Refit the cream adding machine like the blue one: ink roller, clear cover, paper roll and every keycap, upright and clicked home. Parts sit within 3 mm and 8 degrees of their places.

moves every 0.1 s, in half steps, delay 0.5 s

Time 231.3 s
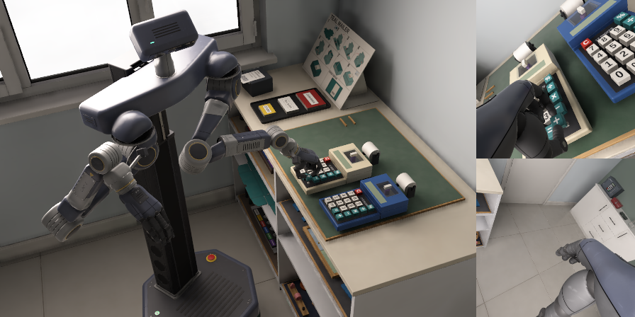C538 R422773524500600500580500440096t515488623i521606624m504606625r487607622l472604602e352781544 L540836641501600500405501468008t518470607i518438608m507455563r490457556l478458551e446774601

L500514506500498500500
L500514506
L500510504500498500500
L500508502
L500508502
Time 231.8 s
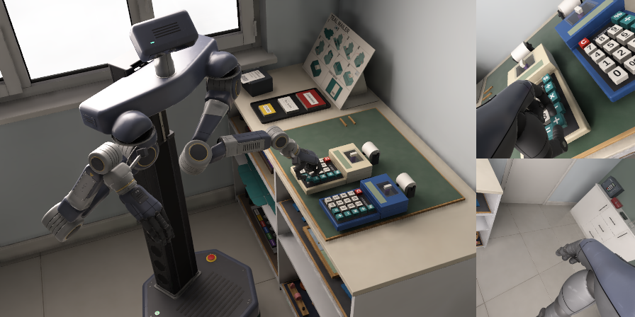C538 R422773524500600500580500440096t515488623i521606624m504606625r487607622l472604602e352781544 L540837641500600500405500468008t518470607i518438608m507455563r490457556l478458551e446775601

L500510502
hold
hold
L500504502
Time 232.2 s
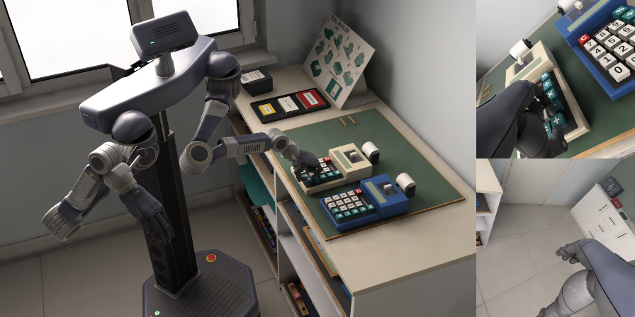C538 R422773524500600500580500440096t515488623i521606624m504606625r487607622l472604602e352781544 L541839641501600500406500467008t517470607i518438608m507455563r490457556l478458551e446776602

hold
hold
L500502502t500496498i501505498
L500500502t499500500i500501500
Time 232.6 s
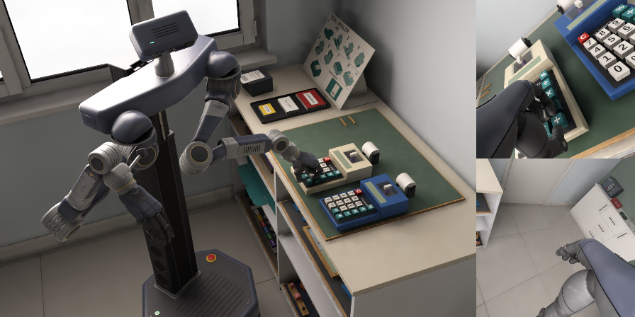C538 R422773524500600500580500440096t515488623i521606624m504606625r487607622l472604602e352781543 L541840641501600500406501466008t518470607i518438608m507455563r490457556l478458551e446776602

L500496502t500502500i500498500
L500492504t500503500i500497500
L500488506500504500500t500504500i499496500
L504488508500510500500t500502500i499496500m500501504r500501504l500501501
L511486520502524502500m500500506l501502505
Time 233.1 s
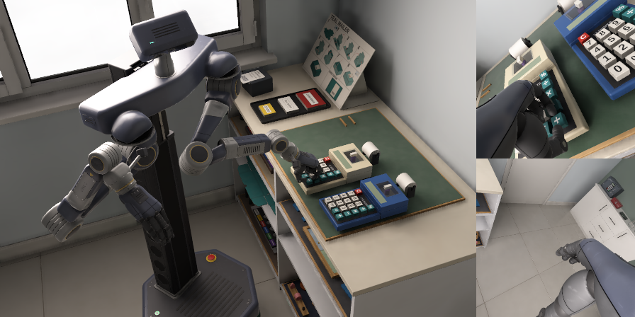C538 R422773524500600500580500440096t515488623i521606624m504606625r487607622l472604602e352781543 L541840641501600500406501466008t518470607i518438608m507455563r490457556l478458551e446776602

L519484533504540502500t500499499m500500506r500502507l500502503
L528488541504558500500m500500506l501502506
L534494549504570500500m500501505r500501504
L536498552506578498500l501501504
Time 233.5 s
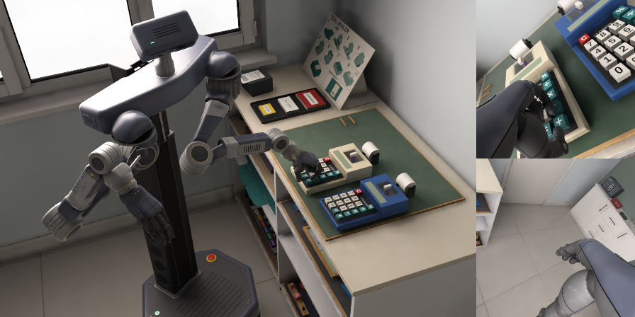C538 R422773524500600500580500440096t515488623i521606624m504606625r487607622l472604602e352781543 L541839641500600500405500468012t517473607i518436608m507455563r490457556l478458551e446776602

L534500553506578498500m500501502r500500502e599598602
L530500549504570498500
L526500545502560498500l500500501
L522502541502556498500e579522557
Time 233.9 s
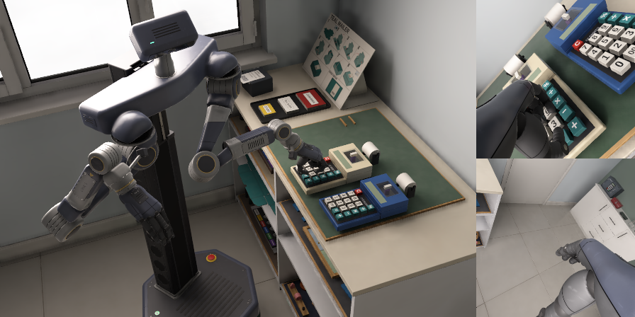C538 R422773524500600500580500440096t515488623i521606624m504606625r487607622l472604602e352781544 L545836647500600503400500495014t517473606i517433608m507455570r490459563l478460555e453793609

L522504543502558496500e599490518
L526500545502560494500e612472507
L528498543504558494500e597476524
L524498539504550494500e568490545
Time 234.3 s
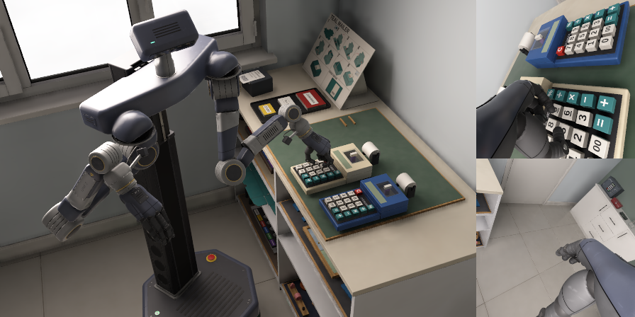C538 R422773524500600500580500440096t515488623i521606624m504606625r487607622l472604602e352781544 L552836658504600507413500549013t517473606i517433608m507456574r490460565l479461559e473814630

L517498531502534496500e529510559
L507498520500518498500e495524562
Le484520541
L498502500
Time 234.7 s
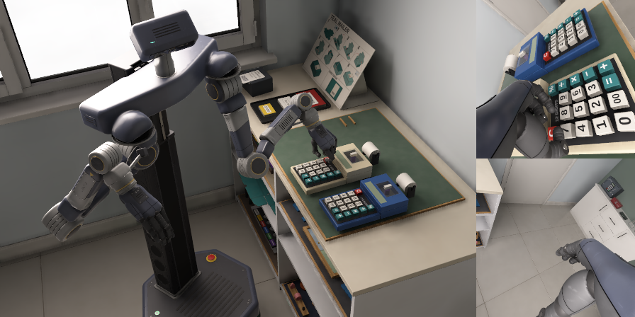C538 R422773524500600500580500440096t515488623i521606624m504606625r487607622l472604602e352781544 L558836666509599506443501582013t517473606i517433608m507457574r490460566l478461559e494814637

hold
L500500500
Lt500498500i500503499
Lt500495500i501506499
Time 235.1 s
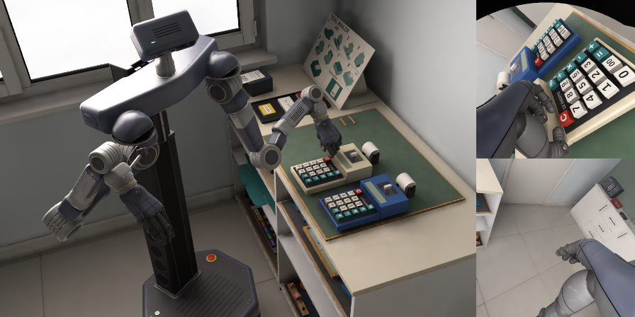C538 R422773524500600500580500440096t515488623i521606624m504606625r487607622l472604602e352781544 L562836672513599505466500594013t517473606i517433608m507457574r490460566l478461559e501815649

L498502502i501505500
L500504500i500505500
L500508498i500505500
L500508498t500499500i500505500
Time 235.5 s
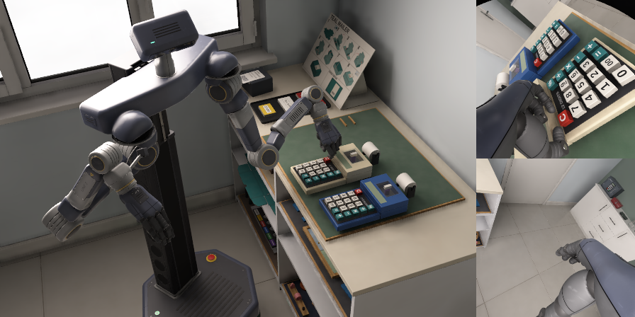C538 R422773524500600500580500440096t515488623i521606624m504606625r487607622l472604602e352781544 L562836672513599504468500595013t517473606i517433608m507457574r490460566l478461559e500816651

L500508500t500498500i501505500
L500508500t500497500i501505500
L500508500t500496500i501505500
L500508500i500505500
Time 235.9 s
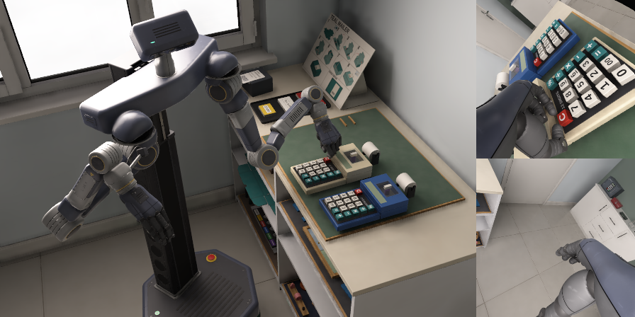C538 R422773524500600500580500440096t515488623i521606624m504606625r487607622l472604602e352781544 L562837672513599504467501595006t517468606i518439608m507457574r490460566l478461559e500817651

L498510500t500497500i500503500
L500520502t500497500
L500532502t500496500
L500536504
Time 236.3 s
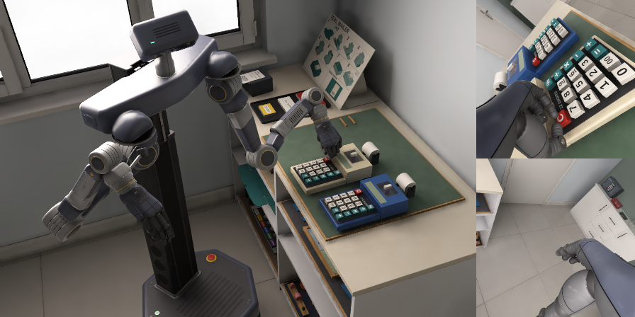C538 R422773524500600500580500440096t515488623i521606624m504606625r487607622l472604602e352781544 L562838671513599504467500595000t517466606i519445608m507457574r490460566l478461559e499817651

L500538506
L498526504
L498508504
L500496498
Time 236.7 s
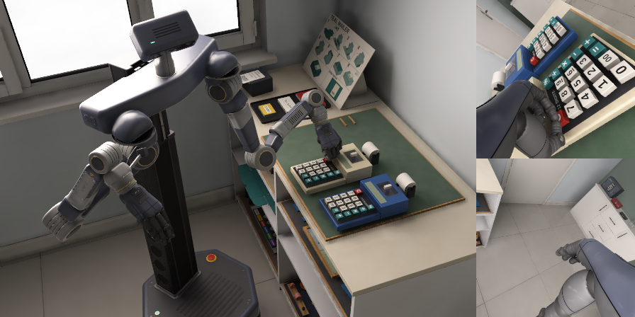C538 R422773524500600500580500440096t515488623i521606624m504606625r487607622l472604602e352781544 L562840671514599504467501595000t517463606i519449607m507457574r490460566l478461559e497818651

L502488492t501497501
L505488482t500498499i500501500
L507492472t501492495i501508495m500500498r500500498l501499498
L512496455t502486491i503513491m500500497r500500497
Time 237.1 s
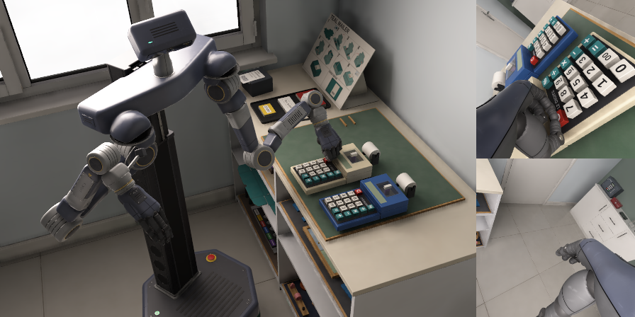C538 R421773524500600500580500440096t515488623i521606624m504606625r487607622l472604602e352781544 L562841671515599503467502594000t517461605i520449605m507457574r490460566l478461559e497818651

L519498439t503485490i502514490m500500497l501499497e491496476
L521500435t503485491i500511492m500500497r500500497l501500497
L519500441i502512491m500500497r500500497l500500498
L514504459t504487492i502511492m500500497l500500498
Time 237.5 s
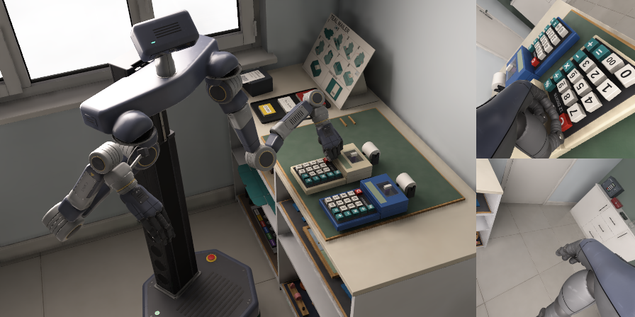C538 R422773524500600500580500440096t515488623i521606624m504606625r487607622l472604602e352781543 L563839669513599504467500595000t517460607i519448608m507457574r490460566l478461559e498818651

L507510480t503492495i501506495m500500497r500500497l500500498
L502522494t503497498i501502498m500500497l500499498
L502532500t501500499i499499499m500500497r500499497l500499498
L500534504t502498499i498500500m500499498
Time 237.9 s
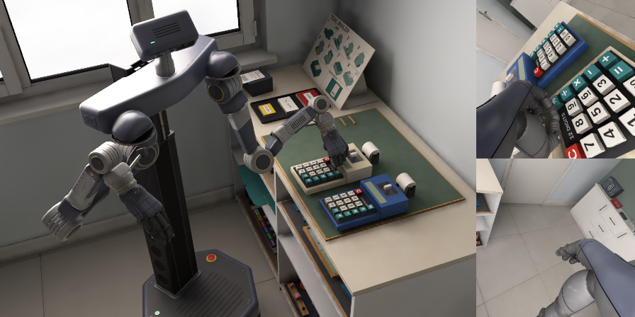C538 R422773524500600500580500440096t515488623i521606624m504606625r487607622l472604602e352781544 L567839657513599504467500595000t515459606i520450607m507456570r490459563l479460556e496817646

L504534504t503491497i500506498m500499500r500499500
L504522504t504485494i502511495r500499500
L504506504t504484494m500500499r500499499l500499499
L504494504i503512494
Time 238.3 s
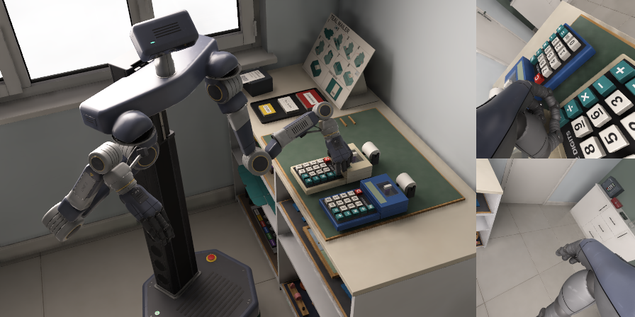C538 R422773524500600500580500440096t515488623i521606624m504606625r487607622l472604602e352781544 L569841650514599504467501594000t516459605i522451606m507456567r490460559l479460554e494817645

L498488502500500504500t505484492m500500498r500499498
L480488497497500512500t505486492i503512492m500499498l500499499
L462492492493500520500t504491495i502507495m500500497r500499498l500499498
L466500491495500518500t503496498i501503498m500499497r500499498
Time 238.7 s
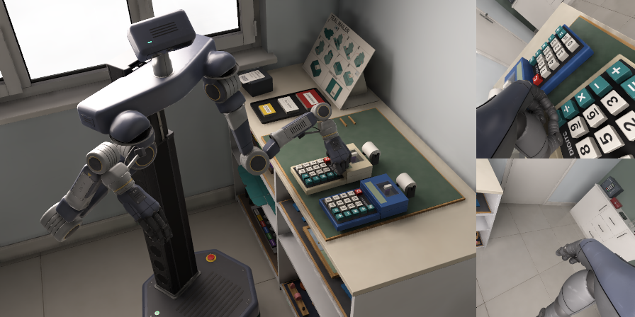C538 R421773524501600500580499440096t515488623i521606624m504606625r487607622l472604602e352781544 L568841650514599503468502595000t515461603i520450604m507456565r490459558l478459553e493817646

L482510495496500510500t503500499i501500499m500499499e496498494
L492524500m500500502r500500501l501501502
L498532502i500500499m500501505r500501503l501502503
L498534502t501497499i500501500m500502505r500502504l501502504
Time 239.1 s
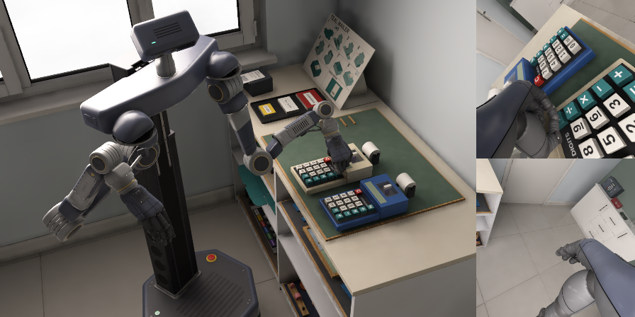C538 R423773524500600500580500440096t515488623i521606624m504606625r487607622l472604602e352781543 L567839650509600503468501595000t515459606i519450607m507455563r490457556l478458551e495817645

L498534504t502491497i500506498m499501504r500501503
L498522504t503485494i502511495m500500501r500500501l500500501
L498504504i502512495m500499498r500499499l500499499
L500494506t504485493r500499498l500499498
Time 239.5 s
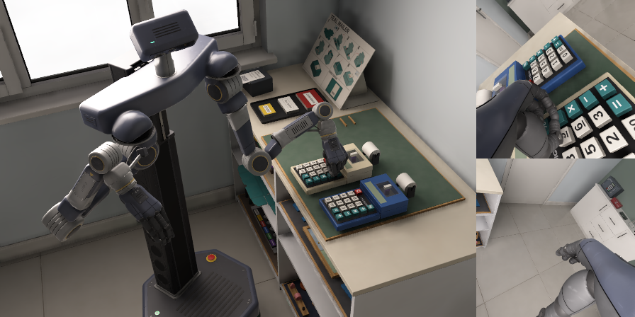C538 R422773524500600500580500440096t515488623i521606624m504606625r487607622l472604602e352781544 L562841648501600499467501595000t516460605i520449606m507454561r490457555l478458550e494817644

L498486508t504485492i503513492m500499498r499499498
L491486522t504485491i503514491m500500498r499499498
L487492535l500500499
L491498524r500500499
